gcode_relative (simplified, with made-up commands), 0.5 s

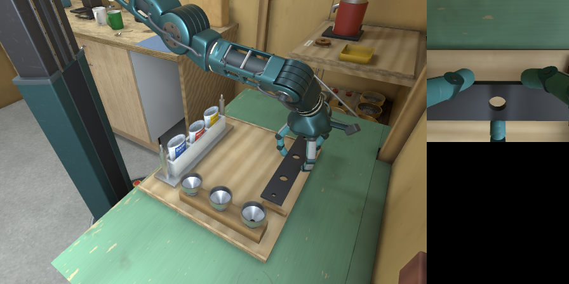R 618 -277 101, 3 -2 -100, -88 -47 -2, 61, tips 0 -36 151, 31 18 151, -38 22 153. Base. Camera 415 -757 560, -4 76 -64, 100 2 -3

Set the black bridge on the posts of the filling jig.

G91 G1 X-0.4 Y0.6 Z43.0 A0.0 B0.0 C0.0 S47.3
M100 (thumb) 0.0 -4.9 0.4
M100 (index) 4.3 2.2 1.2
M100 (middle) -5.1 3.0 1.0
